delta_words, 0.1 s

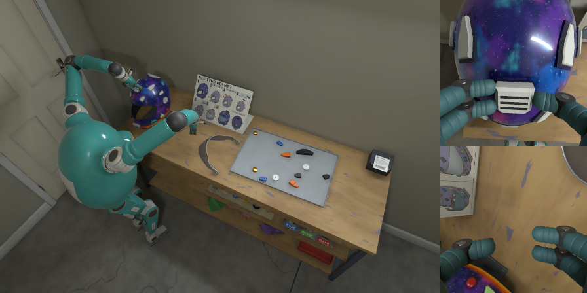R -231 1278 1180, -13 87 49, -8 48 -87, 36, tips 0 -27 130, 12 26 131, -12 26 131. L -577 1096 1341, 20 91 36, 88 -1 -47, 35, tips 0 27 130, 12 -25 131, -12 -25 131. Base. Camera 2211, -4 79 62, 100 5 0

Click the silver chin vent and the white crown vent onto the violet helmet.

R down 1 open 1t500500500i500500500m500500500 L up 1 tipaway 0 open 5t500503499i500497499m500497499 B500500500
